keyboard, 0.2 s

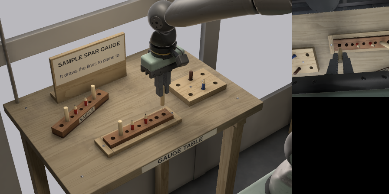R 37 741 996, 0 100 0, -81 0 -59, 11. Camera 850, -1 61 79, 100 1 0

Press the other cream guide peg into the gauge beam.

> a13 f17 s11 x11
